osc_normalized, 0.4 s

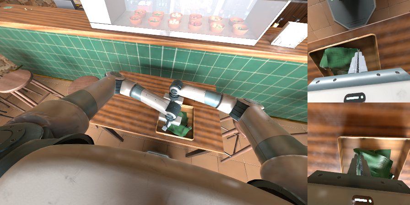R 524 -23 822, -6 0 -100, -11 -99 0, 12. L 398 -24 822, 5 -1 -100, 11 99 0, 3. Base. Camera 124 16 1543, 52 12 -85, 23 -97 0

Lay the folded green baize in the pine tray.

[0.000, 0.026, -0.026, 0.000, 0.000, 0.000, 0.89, -0.002, 0.026, -0.028, -0.003, 0.001, 0.000, 0.93, 0.000, 0.000, 0.000]
